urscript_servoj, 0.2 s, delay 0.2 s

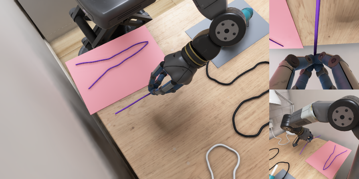R joints -95 51 65 -41 78 71, 127 478 982, 65 -7 -75, 61 64 47, 0, tips 0 -5 122, 7 0 122, 0 5 125, -6 0 125. Torso joints 224. Camera 271 598 1515, -18 -26 -95, -82 57 0
servoj([-1.6568, 0.8872, 1.1260, -0.7207, 1.3568, 1.2346])
rq_move(255)
set_thumb([0.000, -0.005, 0.122])
set_index([0.007, 0.000, 0.122])
set_middle([0.000, 0.005, 0.125])
set_ring([-0.006, 0.000, 0.125])
set_torso([0.224])

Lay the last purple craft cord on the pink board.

servoj([-1.6076, 0.6183, 1.6284, -0.7608, 1.1936, 1.4015])
set_thumb([0.000, 0.018, 0.104])
set_index([-0.027, 0.000, 0.091])
set_middle([0.000, -0.032, 0.087])
set_ring([0.032, 0.000, 0.087])
